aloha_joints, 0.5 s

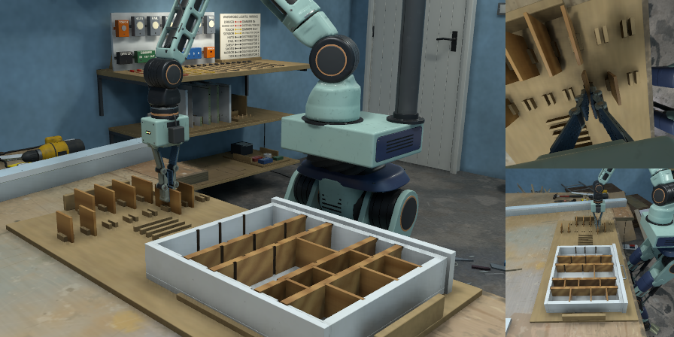R joints 63 40 34 122 -44 32 -85, 364 -222 835, -1 0 -100, -100 1 1, 6. Torso joints 369. Base. Camera 1201 867 1268, -69 -67 -26, -70 72 1
[1.094, 0.696, 0.599, 2.129, -0.769, 0.551, -1.478, 0.04, 0.369, 0.000, 0.000, 0.000]

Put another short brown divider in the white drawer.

[1.124, 0.662, 0.636, 2.133, -0.734, 0.582, -1.507, 0.00, 0.369, 0.000, 0.000, 0.000]
